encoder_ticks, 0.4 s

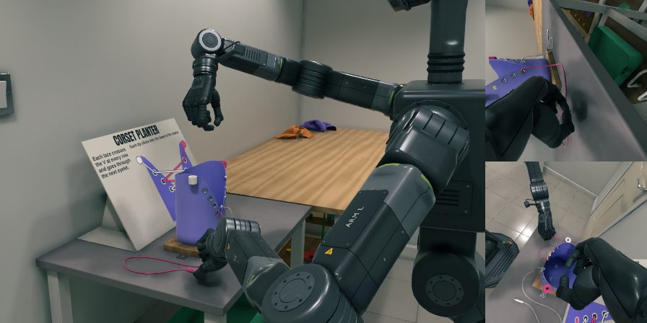R joints 103 13 -78 50 115 -97 -40, 531 -46 291, -23 -18 -96, 2 98 -19, 5, tips 18 32 107, 18 62 108, 6 43 74, -9 40 66, -21 39 60. L joints 31 57 -53 119 41 -32 -41, 462 169 13, 70 4 -71, -8 100 -2, 0, tips 18 -37 106, 19 -52 108, 7 -44 65, -10 -40 58, -21 -40 52. Torso joints 272. Base. Camera 13 965 500, 39 -89 -25, -92 -40 1
3216,2194,1164,2618,3359,944,1598,5,18,32,107,18,62,108,6,43,74,-9,40,66,-21,39,60,2396,2699,1449,3398,2515,1684,1579,0,18,-37,106,19,-52,108,7,-44,65,-10,-40,58,-21,-40,52,272,0,0,2048

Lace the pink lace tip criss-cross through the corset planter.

3139,2196,1138,2722,3327,1051,1648,6,18,32,107,18,62,108,6,43,74,-9,40,66,-22,40,60,2423,2674,1482,3469,2547,1661,1637,0,18,-40,105,19,-50,107,7,-44,67,-10,-41,59,-22,-41,54,273,0,0,2048
